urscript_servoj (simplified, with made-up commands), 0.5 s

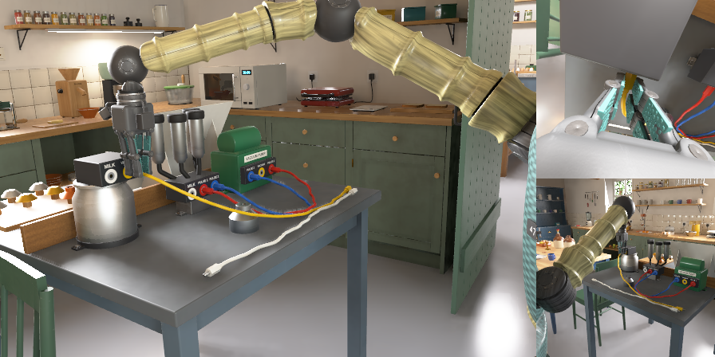R joints 127 23 29 61 -38 -75 48, 948 -332 186, 1 0 -100, -58 -81 0, 14. Torso joints 534. Camera 625 770 433, 2 -97 -25, -100 -1 -4
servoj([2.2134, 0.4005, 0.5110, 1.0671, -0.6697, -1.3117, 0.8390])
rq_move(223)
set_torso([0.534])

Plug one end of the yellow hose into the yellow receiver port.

servoj([2.2067, 0.3971, 0.5124, 1.0555, -0.6644, -1.3236, 0.8343])
rq_move(181)
